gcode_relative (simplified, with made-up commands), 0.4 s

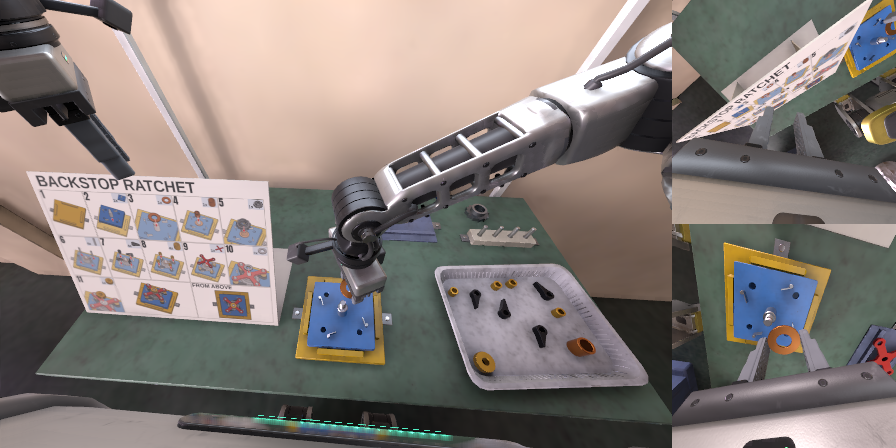R 302 -12 101, 1 -1 -100, 90 43 0, 43. L 345 304 331, 0 0 -100, -73 -68 0, 30. Base. Head 4 50. Camera 117 5 501, 64 4 -77, 7 -100 0

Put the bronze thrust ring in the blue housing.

T1 G91 G1 X-21.4 Y13.7 Z-5.8 A0.0 B0.0 C0.0 S32.6
